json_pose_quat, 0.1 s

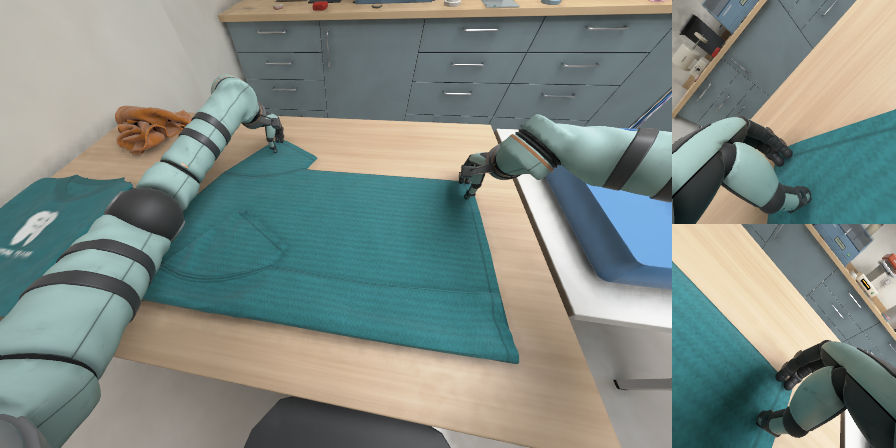R 655 -207 14, 0 0 -100, 100 0 0, 36, tips 13 15 105, 18 63 105, 3 63 105. L 779 294 14, 1 0 -100, -100 0 -1, 35, tips 13 -15 104, 18 -63 105, 3 -63 105. Base. Head 9 36. Camera 238 14 405, 57 13 -81, 16 -99 -5
{"right": {"position": [0.655, -0.207, 0.014], "rotation": [0.001, -0.708, -0.706, 0.001], "gripper": 0.036, "thumb": [0.013, 0.015, 0.105], "index": [0.018, 0.063, 0.105], "middle": [0.003, 0.063, 0.105]}, "left": {"position": [0.779, 0.294, 0.014], "rotation": [0.001, -0.706, 0.709, -0.003], "gripper": 0.035, "thumb": [0.013, -0.015, 0.104], "index": [0.018, -0.063, 0.105], "middle": [0.003, -0.063, 0.105]}, "base": [0.000, 0.000, 0.000], "head": [0.165, 0.636]}

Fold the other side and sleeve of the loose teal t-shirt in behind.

{"right": {"position": [0.655, -0.207, 0.011], "middle": [0.003, 0.064, 0.105]}, "left": {"position": [0.779, 0.294, 0.011], "rotation": [-0.001, -0.706, 0.709, -0.002], "thumb": [0.013, -0.015, 0.105], "index": [0.018, -0.064, 0.106], "middle": [0.003, -0.064, 0.105]}}
